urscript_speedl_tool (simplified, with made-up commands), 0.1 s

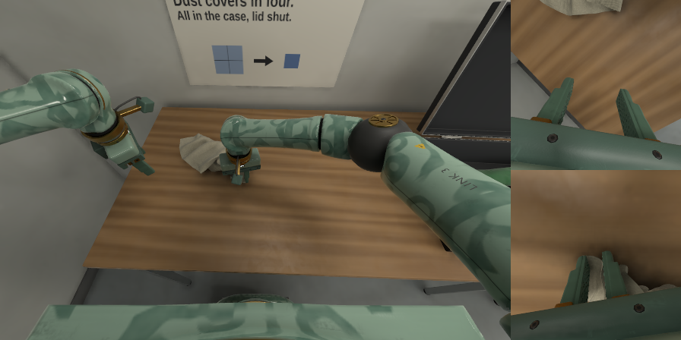R -44 533 344, 0 100 1, -98 0 -21, 18. L -282 383 302, -1 98 19, 56 16 -82, 55. Base. Head 0 54. Camera 547, 0 81 58, 100 0 0

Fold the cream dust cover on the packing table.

right: speedl(in_tool([-0.002, 0.009, 0.000, 0.00, 0.00, 0.00]), a=5)
right: rq_move(225)
left: speedl(in_tool([0.000, 0.000, 0.000, 0.00, 0.00, 0.00]), a=5)
left: rq_move(128)
set_base([0.000, 0.000, 0.00])
set_head([0.00, 0.00])
